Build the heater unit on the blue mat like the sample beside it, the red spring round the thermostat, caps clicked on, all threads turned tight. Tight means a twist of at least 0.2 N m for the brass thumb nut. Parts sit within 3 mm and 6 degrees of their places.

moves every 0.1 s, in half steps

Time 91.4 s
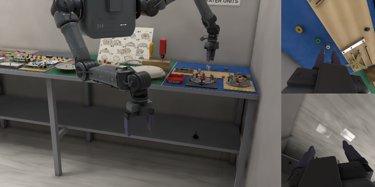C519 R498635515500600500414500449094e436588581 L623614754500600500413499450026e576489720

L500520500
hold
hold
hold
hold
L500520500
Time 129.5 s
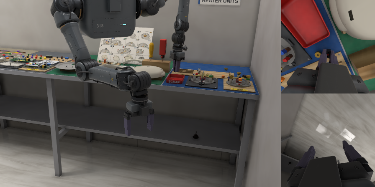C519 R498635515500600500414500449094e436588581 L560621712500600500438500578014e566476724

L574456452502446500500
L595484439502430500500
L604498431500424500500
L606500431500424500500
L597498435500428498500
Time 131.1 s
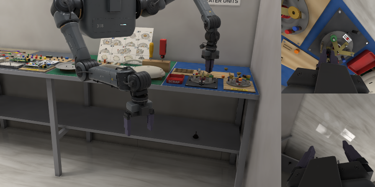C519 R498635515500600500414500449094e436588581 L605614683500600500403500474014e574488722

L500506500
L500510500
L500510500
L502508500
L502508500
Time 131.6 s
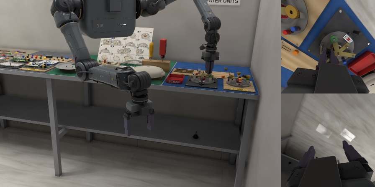C519 R498635515500600500414500449094e436588581 L605617683500600500403500474014e575490722

L500510500
L500510500
L500506500
hold
L498502500
hold
L500502500500498502500
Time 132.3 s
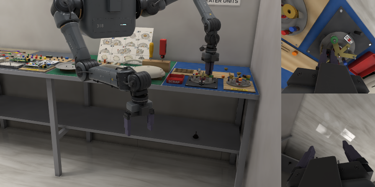C519 R498635515500600500414500449094e436588581 L605618683500600500404500474014e576491722

hold
L500502500500500500500
L500502500500500500510
L500502500500500500507
hold
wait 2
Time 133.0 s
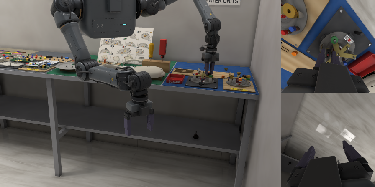C519 R498635515500600500414500449094e436588581 L605619682500600499404499473024e576492722

hold
L496490504500498500514
L490472508500496500500
L471468523500484500500
L440482547500464500500
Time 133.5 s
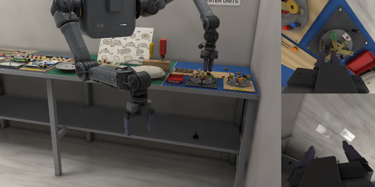C519 R498635515500600500414500449094e436588581 L602614685500600499405500468029e573486723

L415496566500452500500
L404500571500448500500
L409500568500448500500
L415500564500452500500
L427502555500458500500
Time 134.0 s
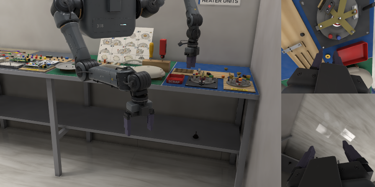C519 R498635515500600500414500449094e436588581 L578614704501600500431500428035e560475729

L442506543500464502500
L460512530500472502500
L483518513500482500500
L496518502500490500500
L500510500
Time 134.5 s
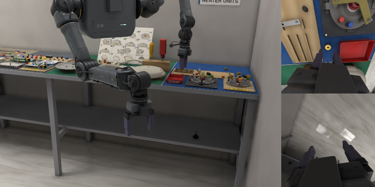C519 R498635515500600500414500449094e436588581 L569617710500600499450500413035e558475732

hold
hold
hold
L500520500
L500540500
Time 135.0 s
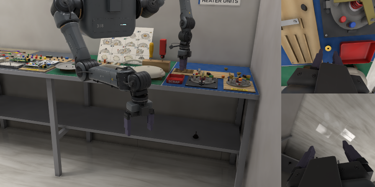C519 R498635515500600500414500449094e436588581 L569621710500600500450500413035e560477732

L500548500
L500546500
L500534500
L500520500
L500510500
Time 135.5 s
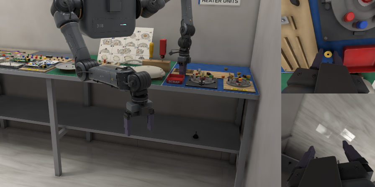C519 R498635515500600500414500449094e436588581 L569630710500600500450500413035e566487732

hold
hold
L500500500500500500481
hold
hold
hold
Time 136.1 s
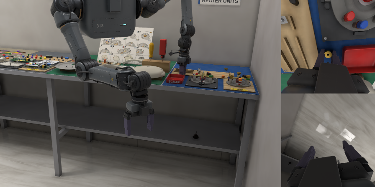C519 R498635515500600500414500449094e436588581 L569630710500600500450500413025e567487731

hold
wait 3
L502474500
L504448492
L516442461
L530446425
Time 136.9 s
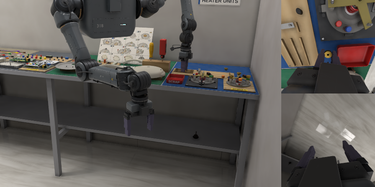C519 R498635515500600500414500449094e436588581 L571620704500600499450500413025e562480731

L541460402
L543476398
L539484408500498500500
L532488423
L523492445
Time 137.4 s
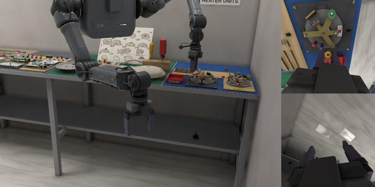C519 R498635515500600500414500449094e436588581 L581614681500600500451500413025e569486728

L516494465
L509496484
L502500494
hold
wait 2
L498502500
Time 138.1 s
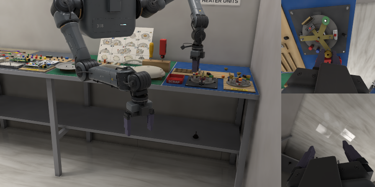C519 R498635515500600500414500449094e436588581 L583613677500600499451500413025e571489727

L498506500
L498508500
L500508500
L500510500
L500510500
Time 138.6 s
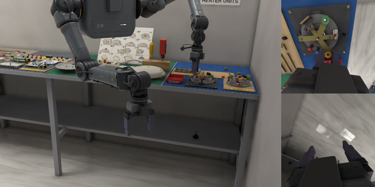C519 R498635515500600500414500449094e436588581 L583615677500600499451500413025e572491726

L500508500
L500508502
L500508502
L500504500
hold
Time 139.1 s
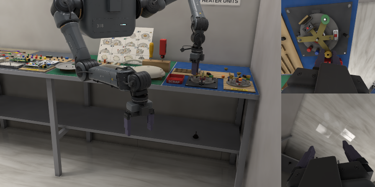C519 R498635515500600500414500449094e436588581 L583617677500600499451500413025e573492726

hold
hold
hold
hold
hold
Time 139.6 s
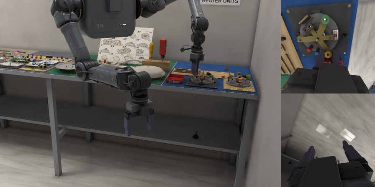C519 R498635515500600500414500449094e436588581 L583617677500600499451499413025e573492726

L500502500500550500500
L500502500500600500500
L500502500500616500500
L500502500500616500500
L500502500500618500500
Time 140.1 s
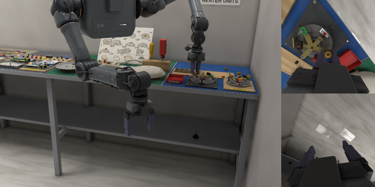C519 R498635515500600500414500449094e436588581 L583617677500600500403500476025e574490724

L500502500500618500500e502500496
L500502500500618500500
L500502500500618500500
L500502500500618502500
L500502500500618502500
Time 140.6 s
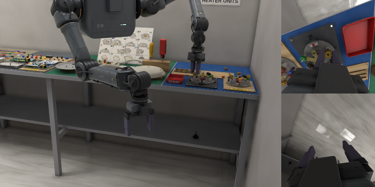C519 R498635515500600500414500449094e436588581 L583617677500600500436500577025e574489723

L500502500500618500500
L500502500500618500500
L500502500500618500500
L500502500500618500500
L500502500500618500500
